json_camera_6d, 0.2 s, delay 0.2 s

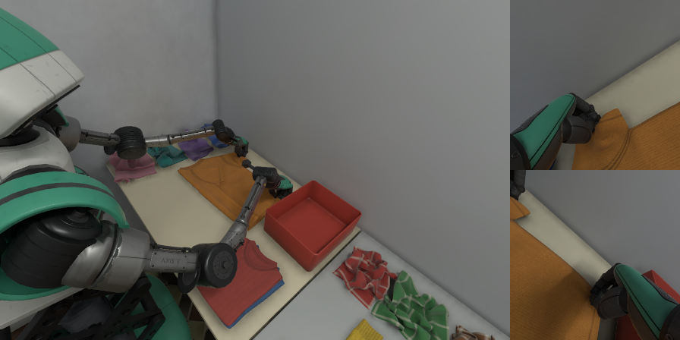R 84 104 978, -4 75 66, 68 -47 57, 0, tips 15 45 121, 16 59 125, 3 56 124, -12 54 122, -28 56 109. L -67 -59 1163, -4 75 66, -68 47 -57, 0, tips 16 -65 111, 23 -44 120, 4 -49 121, -13 -52 122, -28 -54 110. Base. Camera 707, 8 -77 -63
{"right": {"position": [0.084, 0.104, 0.978], "rotation": [-0.733, -0.474, 0.488, 0.679, -0.467, 0.566], "gripper": 0.000, "thumb": [0.015, 0.045, 0.121], "index": [0.016, 0.059, 0.125], "middle": [0.003, 0.056, 0.124], "ring": [-0.012, 0.054, 0.122], "little": [-0.028, 0.056, 0.109]}, "left": {"position": [-0.067, -0.059, 1.163], "rotation": [0.735, 0.469, -0.490, -0.677, 0.467, -0.569], "gripper": 0.000, "thumb": [0.016, -0.065, 0.111], "index": [0.023, -0.044, 0.120], "middle": [0.004, -0.049, 0.121], "ring": [-0.013, -0.052, 0.122], "little": [-0.028, -0.054, 0.110]}, "base": [0.000, 0.000, 0.000]}

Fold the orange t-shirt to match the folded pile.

{"right": {"position": [0.084, 0.104, 0.979], "rotation": [-0.733, -0.474, 0.489, 0.679, -0.466, 0.567], "gripper": 0.000, "thumb": [0.020, 0.074, 0.103], "index": [0.019, 0.038, 0.115], "middle": [0.005, 0.048, 0.120], "ring": [-0.012, 0.054, 0.122], "little": [-0.028, 0.056, 0.109]}, "left": {"position": [-0.067, -0.059, 1.163], "rotation": [0.735, 0.469, -0.490, -0.677, 0.463, -0.572], "gripper": 0.000, "thumb": [0.015, -0.043, 0.125], "index": [0.021, -0.051, 0.126], "middle": [0.004, -0.051, 0.126], "ring": [-0.013, -0.046, 0.122], "little": [-0.028, -0.048, 0.110]}, "base": [0.000, 0.000, 0.000]}
